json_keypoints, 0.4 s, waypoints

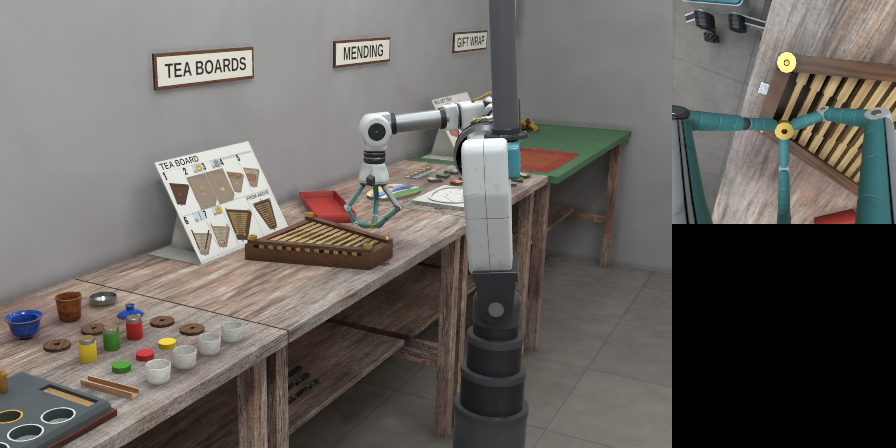R 355 -449 71, 0 0 -100, 90 -44 0, 19, tips 0 -16 166, 14 8 166, -13 8 166. Base. Camera -27 1683 687, 21 -94 -26, -97 -22 1
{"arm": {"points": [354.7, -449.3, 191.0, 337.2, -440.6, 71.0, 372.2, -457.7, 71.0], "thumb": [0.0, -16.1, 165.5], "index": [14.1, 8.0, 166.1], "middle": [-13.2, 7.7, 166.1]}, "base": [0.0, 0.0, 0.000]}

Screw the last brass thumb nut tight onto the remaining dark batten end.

{"arm": {"points": [321.6, -482.1, 190.9, 310.1, -477.3, 70.9, 332.7, -486.5, 70.9], "thumb": [0.0, -11.1, 162.9], "index": [6.0, 3.3, 161.5], "middle": [-6.3, 3.7, 162.2]}}
